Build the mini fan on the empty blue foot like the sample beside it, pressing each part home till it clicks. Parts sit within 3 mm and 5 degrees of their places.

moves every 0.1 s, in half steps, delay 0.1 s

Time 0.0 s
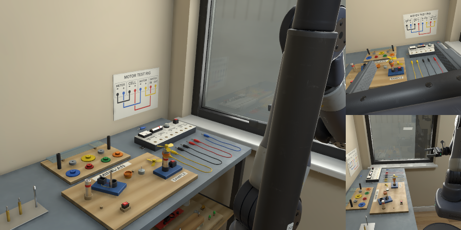C519 R569573460427507568566483573110e563508387

hold
B501497502
B503489506
B507478513
B511468519
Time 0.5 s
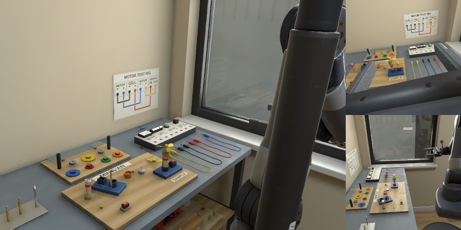C519 R570573462426507567565483574110e564508389

B514459524
B517452529
B519446533
B521442535
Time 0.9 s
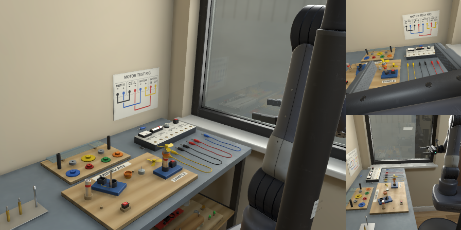C519 R575573479421507561559483579110e573508403

B521439537
B522438537
B522438537
B521441535
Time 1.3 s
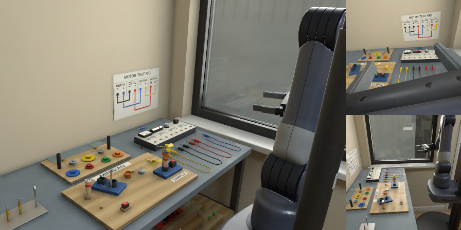C519 R580573502415507552550483585110e586508426

B518447532
B516452529
B513461524
B511469519
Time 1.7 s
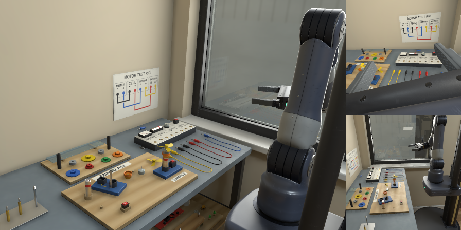C519 R582573522410507544542483589110e596508448

B507481512
B503491506
hold
hold
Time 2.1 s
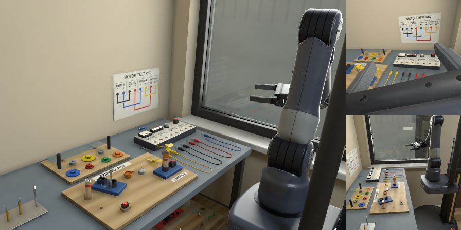C519 R582573529409507541539483590110e599508457

hold
hold
R474500497499498498460
R444502492496494493460
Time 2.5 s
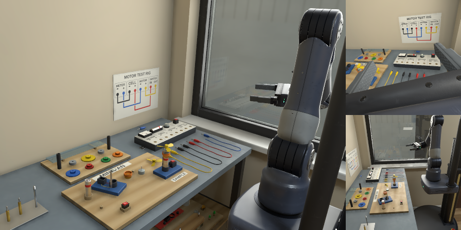C519 R581573528409507541539483590109e599508457

R419502486495492488460
R407504483495494488460
R405506478493496488460
R406508472493496488460
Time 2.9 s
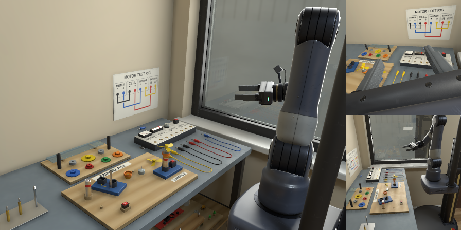C519 R563574525408516536533484593073e592508448

R405510467492498490467
R408512464490500491500
R411514461488498491500
R411516459487498493500
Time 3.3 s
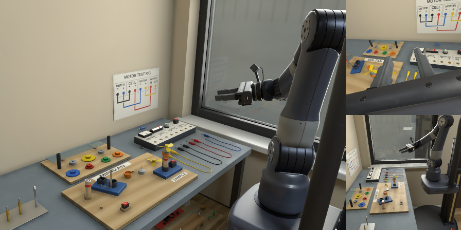C519 R542576518409525533531488594037e591509433

R412518457485500494500
R413520451483500494500
R416520450481500493500
R420522449479502493500
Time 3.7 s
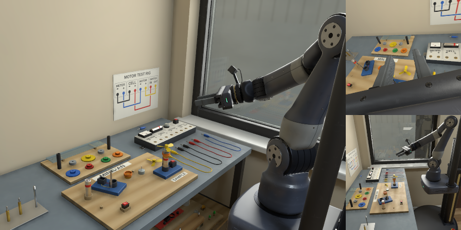C519 R523580508410534529530497595036e600511426

R421524447479504493500
R422526443480504491500
R426528442480506489500
R429530439480508489500
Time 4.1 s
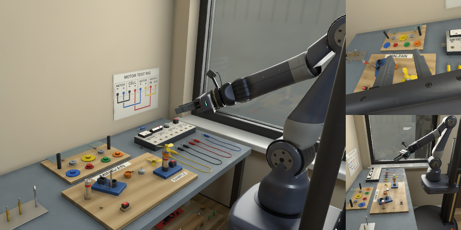C519 R506585495414544526533509594036e608510434

R430534437483510487500
R434536434485510486500
R437536432489512485500
R443538432491514485500
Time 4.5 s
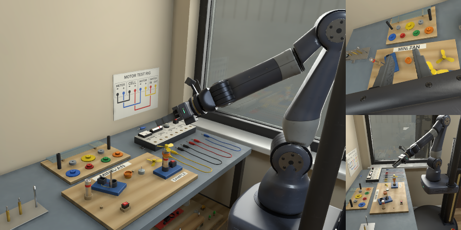C519 R491593481421555526541516590036e603508445

R447540431493514486500
R450540429495514486500
R455544427500516485500
R460546424502516486500
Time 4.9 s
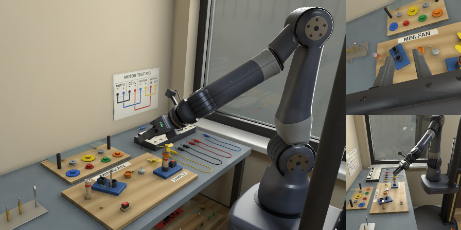C519 R479602465431565533553514583036e587508449

R465548425503514488500
R470550424507512489500
R478548426506510491500
R486544434506506493500
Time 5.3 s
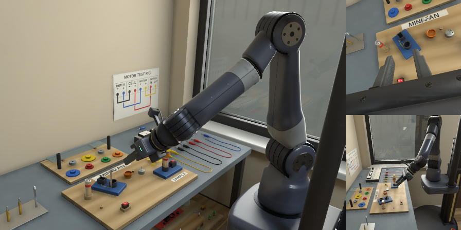C519 R472613448441569542563506578036e567512442

R491538448506504493500
R495528464
R499514481502500499500
hold
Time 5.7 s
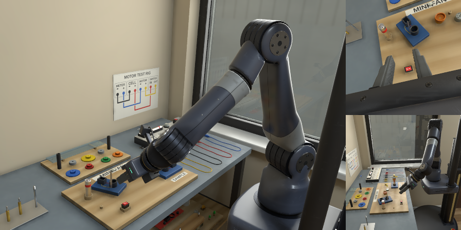C519 R470621438445569547565500576036e556517433

R502498500500500500500
hold
R502502500
R500518500
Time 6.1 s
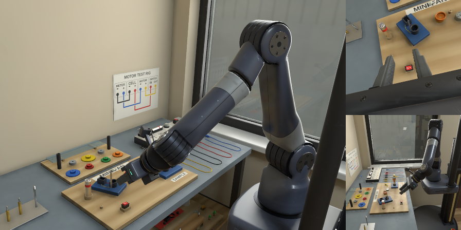C519 R470621437445569547565500576036e556517433

R498536500
R498546500
R498548500498500500500
R500548500
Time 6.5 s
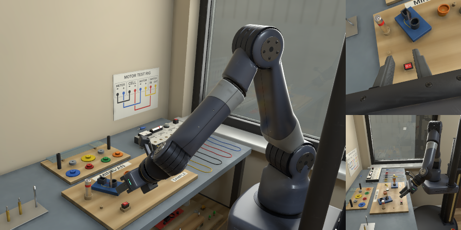C519 R470629437446569547565500576036e551520431

R500548500
R502538500
R502528500
R502514500
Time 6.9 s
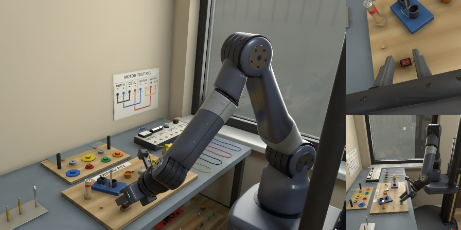C519 R469638437446570547565500576036e544525428

hold
hold
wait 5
R501498502500500500464
hold
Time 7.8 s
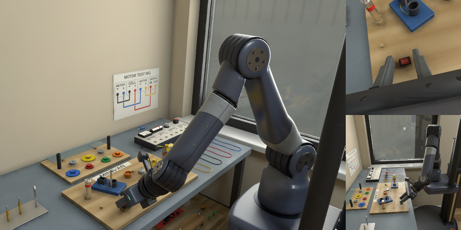C519 R470639437446570547565500576036e543526427

R502498500
hold
hold
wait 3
R502482500499500504500
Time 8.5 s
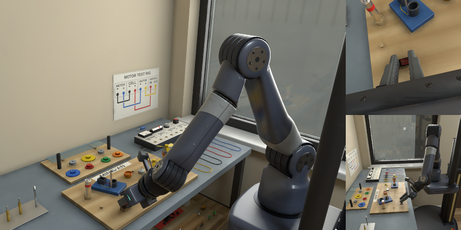C519 R470639437446570547565500576020e543526427

R501466504497496505500
R496452516493480502500
R491448529490460499500
R486446538490442499500
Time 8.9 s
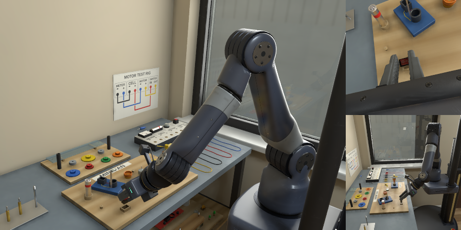C519 R469633438442570541560503580020e548521431

R486450540494432499500
R485454542498426500500
R484462539500426502500
R486468540503424503500
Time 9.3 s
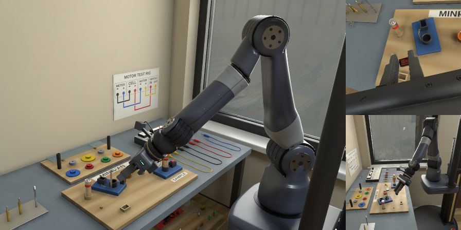C519 R465622446431572507517507598020e560514446

R486472538505426505500
R486480540507426506500
R487490542507426506500
R488506540505426505500
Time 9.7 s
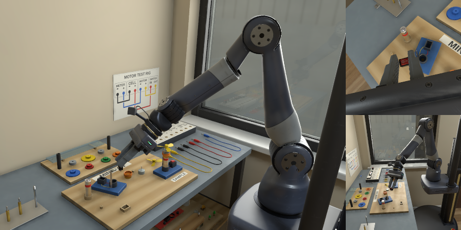C519 R462617455435570471462503592020e558515458

R491522537503426503500
R496536526502430500500
R500542515500438500500
R500542506498448500500
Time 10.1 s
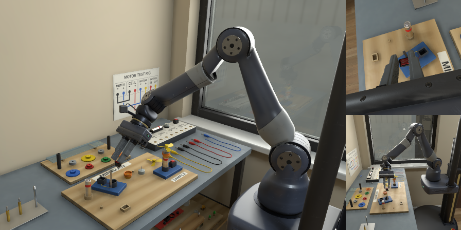C519 R459621463457570443419499559020e544525470

R501534502497462497500
R504518501499480498500
R504506499500494500500
R502498499
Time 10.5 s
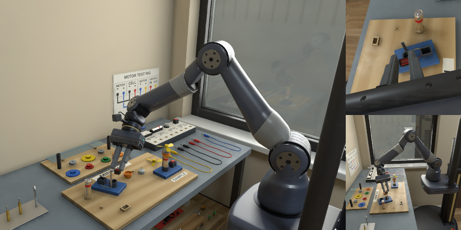C519 R459629464477569432406500533020e534535476

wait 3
R502498499
hold
R502498499
hold
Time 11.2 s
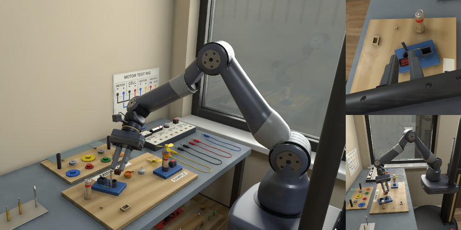C519 R459629464476569432406500533020e534535476

hold
R482498497
R464500497
R453502498
R455504499
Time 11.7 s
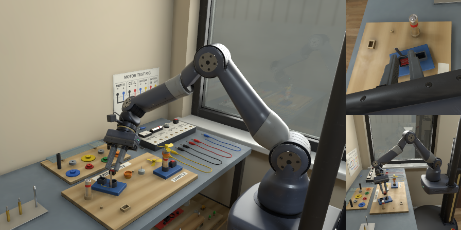C519 R454629463477570432406500533020e532537476

R464508497
R478512498
R490508499
hold
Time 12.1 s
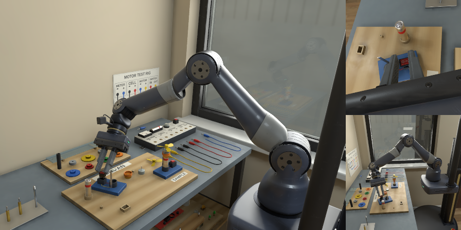C519 R447631463477569432406500533020e526542476

hold
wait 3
R503498503
hold
hold
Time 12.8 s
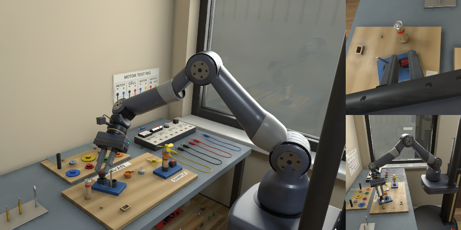C519 R447631463476569432406500533020e526543476

hold
R502500499
R502504499
R502508499
R502508499
R502508499
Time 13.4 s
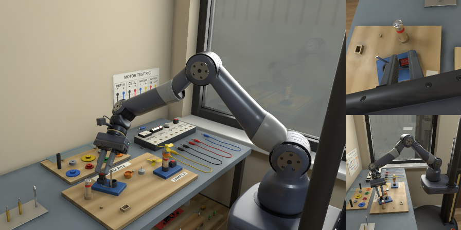C519 R447632463476569432406500533020e526543476

R502508500
R502510500500502500500
R502508500
R504508499
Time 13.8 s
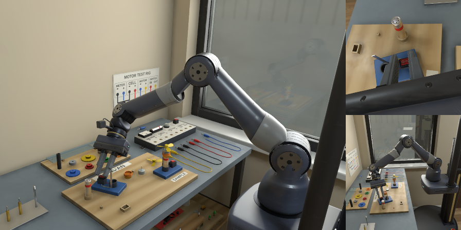C519 R447635463476569432406500534020e525544476

R504508499
R504510499
R506516500
R506518500
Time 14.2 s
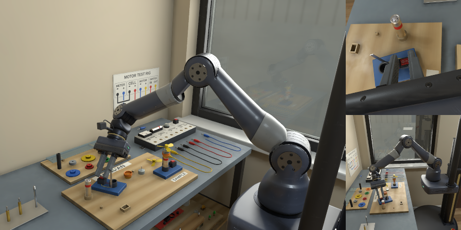C519 R447636463475569432406500534020e525545477

R509524498
R509528498
R502500500500500498500
hold
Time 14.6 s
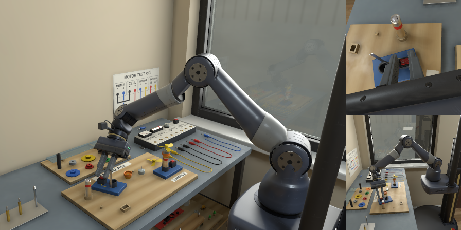C519 R447636463474568431406498534020e525545477

hold
hold
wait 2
R502498499502498499512
hold
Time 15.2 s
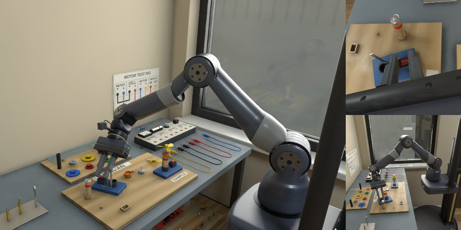C519 R447636463475568432406499534020e525545477

hold
hold
hold
hold
R504480501500500500506
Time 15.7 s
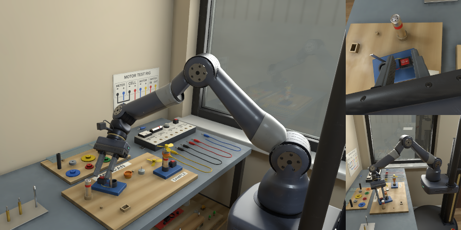C519 R447636463476569432406500533032e525545477

R498460501500502500500
R472452505500506500500
R443454506500512500500
R433458487500518500500
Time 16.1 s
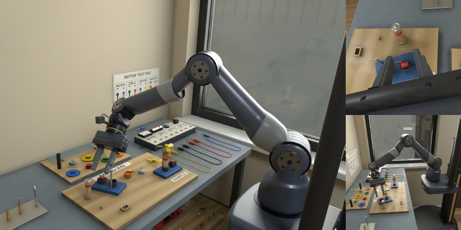C519 R444629464474569433406500535038e526543476

R442460458500522500500
R482474440500522502500
R527494435500518502500
R544504449500512500500
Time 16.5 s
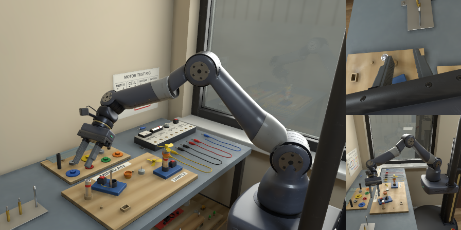C519 R433622456465569437413500549038e526541470

R539506467500508500500
R524504486
hold
hold
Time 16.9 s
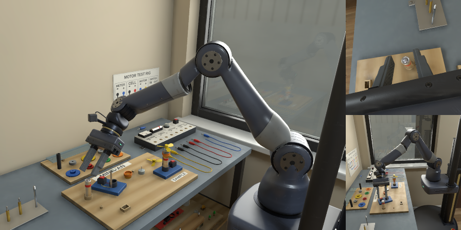C519 R440623448461569440416500554038e531534465

hold
R498516493
R495534486
R497538487
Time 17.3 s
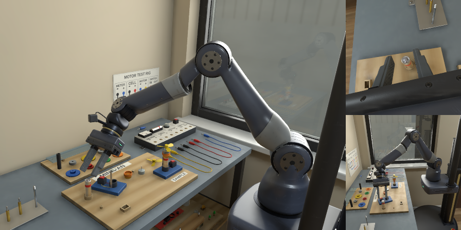C519 R440625448461569440416500554038e530534465

R499528496
R502514499
hold
hold
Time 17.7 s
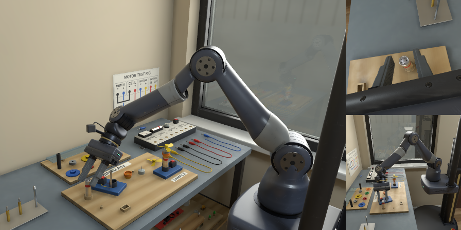C519 R439631446461569439416500554038e527538465

R502498500
R502498500500500500462
hold
hold
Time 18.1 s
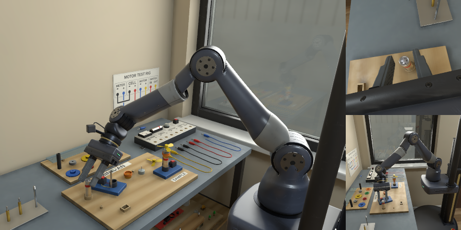C519 R439631446461569439416500554031e527538465

hold
hold
hold
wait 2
R502476500
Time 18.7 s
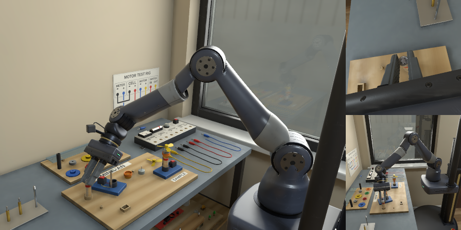C519 R439631446461569439416500554017e527538465

R506454501
R521436507500496500500
R540430514500490500500
R557428521500486500500
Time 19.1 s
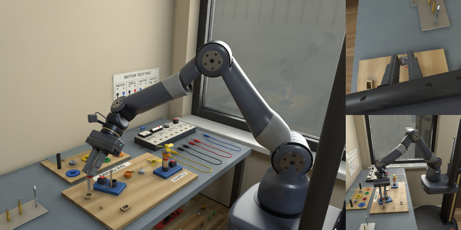C519 R442621447462569439415500553017e531533465

R570432526500482500500
R581450529500480500500
R587470531500478500500
R572510525500482500500
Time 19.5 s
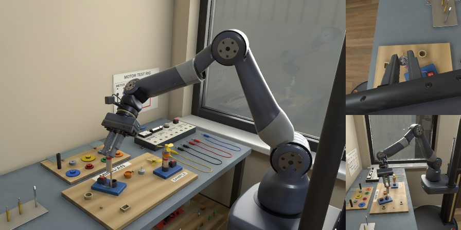C519 R457609453470569435409500541017e542525466

R549548517500484500500
R529558509500488498500
R511544505500494498500
R504524501500498500500
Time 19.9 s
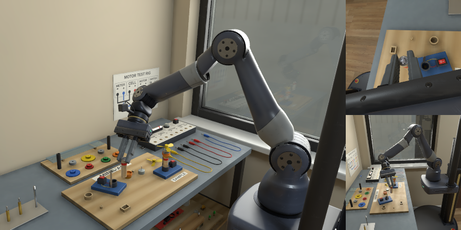C519 R466618456478570432405500531017e543525469

R502508500
hold
hold
R479498509
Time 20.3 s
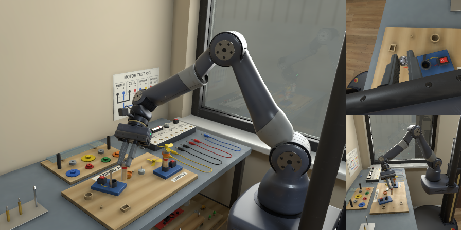C519 R466620456478570432405500531017e541527470

R456502518
R456510518
R468514512
R486508507
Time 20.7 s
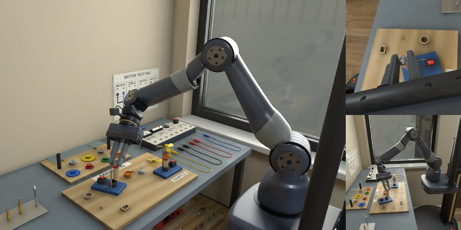C519 R458622459478570432405500531017e536531472

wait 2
R502498500
hold
R500502500
R500506498
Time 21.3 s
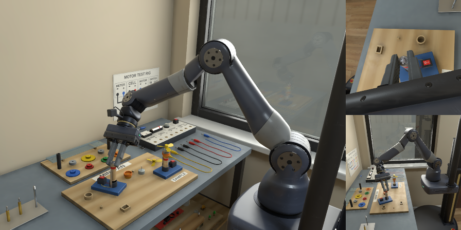C519 R456623460478570432405500531017e535533473

R502508499
R502508500
R502508500
R502508500
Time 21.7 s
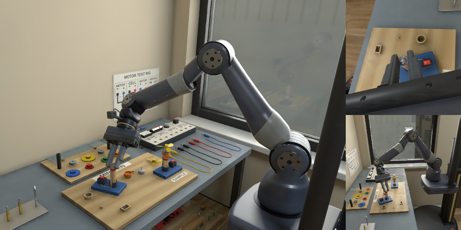C519 R456624459478570432405500531017e534534473

R502508500
R502508500
R502508500
R502508500
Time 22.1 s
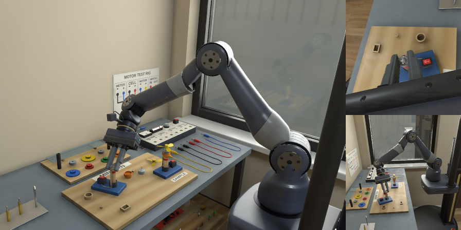C519 R456627459478570432405500531017e533535473

R504508499
R504508499
R504512499
R506518500
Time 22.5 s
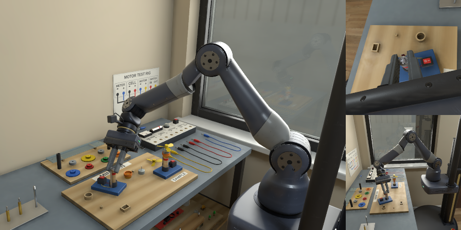C519 R456628459477569432405499531017e532535474

R506522500
R506526500
R502500500500500500500
R502498500502500499500
